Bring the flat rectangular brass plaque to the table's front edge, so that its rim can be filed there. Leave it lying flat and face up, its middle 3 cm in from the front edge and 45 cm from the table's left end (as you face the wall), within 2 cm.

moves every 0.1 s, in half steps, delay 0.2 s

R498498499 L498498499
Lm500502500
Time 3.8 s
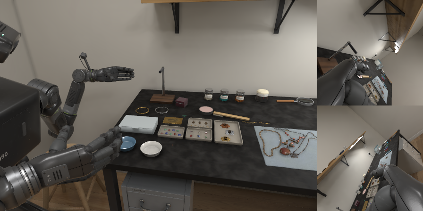C526 R464568356514501599599501486096t515488623i521606624m504606625r487607622l472604602e408643309 L458584503572499431431503428096t515512623i521394624m504394625r487393622l472396602e373654495

Li498500500m500519499r500511501l500502501
Li496500500m500544485r500542494l502524507
Li495500500m502555462r502563467l506554496
Lm502541456r503550448l507561468
Li498500500m502517469r502523457l505538455
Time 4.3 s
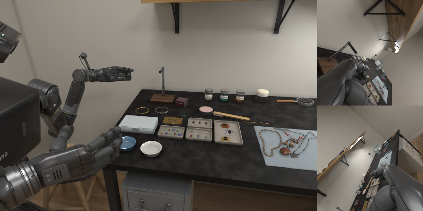C526 R464568357514501599599501486096t515488623i521606624m504606625r487607622l472604602e408643309 L458584503572499431431503428086t515512623i518395624m504428617r487423620l473411608e373654495

Ll501511465
Lm500501494l500500486
Lm500500496r500500498l501500497
R496490499e485486476 L496490499r500500498l501500498e491492501
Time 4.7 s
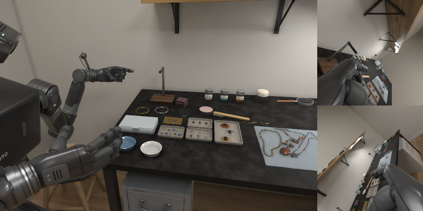C526 R464568357514501599599501486096t515488623i521606624m504606625r487607622l472604602e408643309 L457584503572499431431503428072t515512623i515395624m506456578r490461571l478462564e373654495

R494472500501500498500e462458443 L494472498501500498500r500500498e479472506
R492452499e444428425 L492454498r500500498e470450509
R492444498499500497500e443412431 L494444498501500498500l500500499e468440513
R497446497e449410443 L498444499e474438515
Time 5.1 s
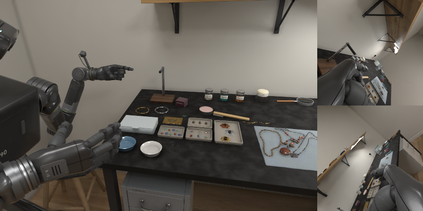C526 R463564357514501599599500486096t515488623i521606624m504606625r487607622l472604602e405639303 L457581503572498431431503428072t515512623i515394624m506456575r490461568l479462561e371652496

R501454496e452416453 L502450501r500499499l500499499e477440513
R505466497501500503500e452428466 L503464499499500502500e477448505
R505484497e457444471 L505482497r500499499e478462497
R505500497e471470480 L503496499
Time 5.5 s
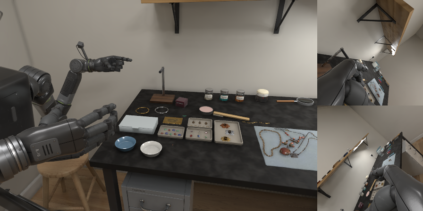C526 R463553357514501599599499486096t515488623i521606624m504606625r487607622l472604602e395621291 L457570503572498431431504428072t515512623i515394624m506456575r490460567l479461560e366640499

R503504497e489492490
hold
hold
hold
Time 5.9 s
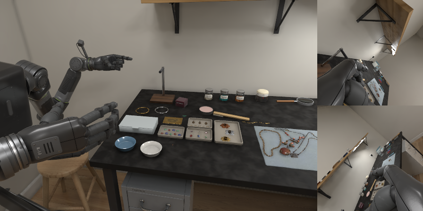C526 R463553356514501599599500486096t515488623i521606624m504606625r487607622l472604602e388614287 L457570503572498431431503428072t515512623i515394624m506456575r490460566l479461560e363635498

L516504495503498505500t500497501i500503501
L535512488506494513500t500491502i500508502
L554520484509492518500t500489501i500511501
L563526481512488523500t500489500i500513499
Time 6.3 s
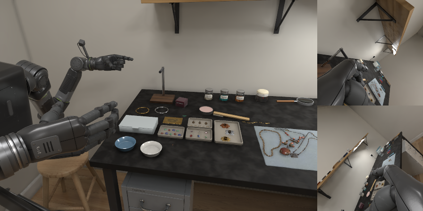C526 R463553356514501599599500486096t515488623i521606624m504606625r487607622l472604602e389614287 L459570503572501431431502428070t515511623i515396624m506456575r490460566l479461560e363635499

L568530480514486528500t500491498i500511494
L568532478517486533500t500491492i500505496
L565532481517486533500t500494493i500503494
L561532482517484531500t500497497i499500500
